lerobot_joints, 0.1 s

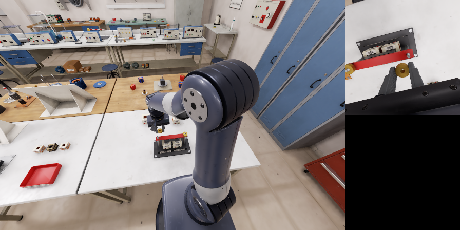R joints -25 23 100 0 57 -158, 402 162 198, 0 -1 -100, -5 100 -1, 27. Torso joints 576. Base. Head -8 48. Camera 19 143 750, 66 -9 -74, -14 -99 0
{"j1.pos": -25.4, "j2.pos": 22.6, "j3.pos": 100.1, "j4.pos": -0.4, "j5.pos": 57.4, "j6.pos": -157.5, "grip.pos": 25, "t1.pos": 576.1, "forward.pos": 0.0, "left.pos": 0.0, "turn_left.pos": 0.0, "pan.pos": -8.0, "tilt.pos": 47.9}

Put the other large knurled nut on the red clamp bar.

{"j1.pos": -28.1, "j2.pos": 21.3, "j3.pos": 100.1, "j4.pos": 0.1, "j5.pos": 58.5, "j6.pos": -164.6, "grip.pos": 0, "t1.pos": 576.1, "forward.pos": 0.0, "left.pos": 0.1, "turn_left.pos": 0.0, "pan.pos": -8.0, "tilt.pos": 47.9}
